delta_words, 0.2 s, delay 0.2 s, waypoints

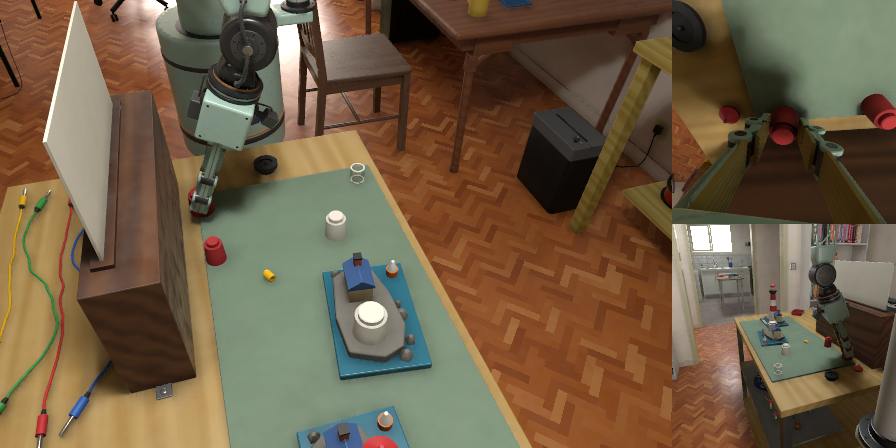R -260 643 756, -38 93 0, 2 0 -100, 44. Camera 696, 0 69 72, 100 0 0

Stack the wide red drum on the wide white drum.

R right 37 up 45 near 36 tipaway 0 close 2
